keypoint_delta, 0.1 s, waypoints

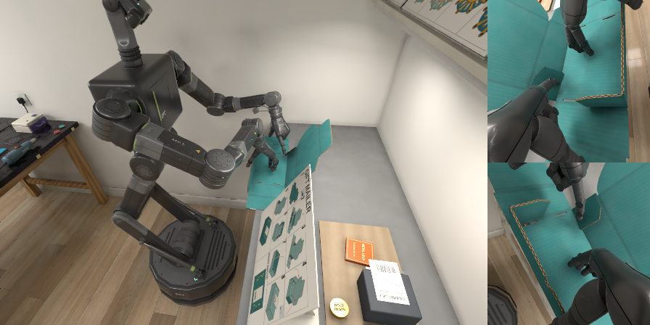R 42 752 881, -30 95 -10, 91 32 27, 96, tips 16 -12 123, 21 100 126, 3 105 124, -13 98 121, -28 99 105. L 132 755 1057, -8 99 15, -44 -17 88, 90, tips 15 16 122, 26 -138 102, 5 -40 64, -10 -38 59, -21 -38 54. Base. Camera 1606, -3 64 77, 100 4 0

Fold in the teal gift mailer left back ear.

R501509499492493498489502498t498503501i500500500m502499501r500500500l500500500 L500480510499499504501501496t500500501i503490488m500501501r500501501l501500500 B500501500
